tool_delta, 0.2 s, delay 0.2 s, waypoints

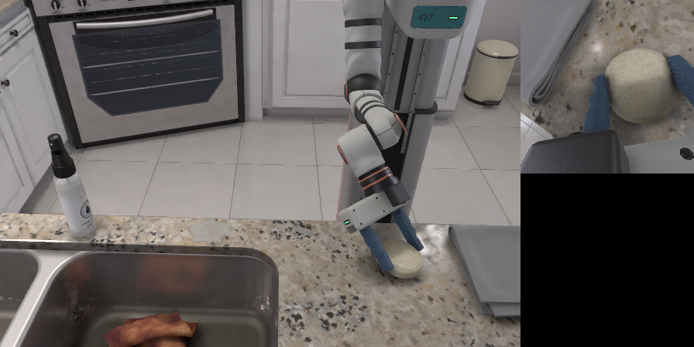R 278 625 596, 46 62 -64, -82 0 -58, 67. Camera 650, 0 61 79, 100 0 0

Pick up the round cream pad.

R518506475500499500499
